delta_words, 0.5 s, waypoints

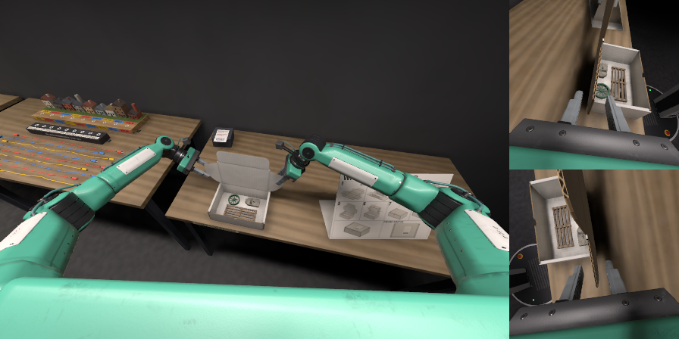R 105 587 453, -41 91 10, 21 -1 98, 36. L -208 620 516, 80 57 -15, -19 0 -98, 38. Base. Camera 782, 0 76 65, 100 0 0

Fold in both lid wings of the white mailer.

R left 4 down 7 tipaway 0 close 36 L right 7 down 4 near 3 ccw 1 close 38 B500500500
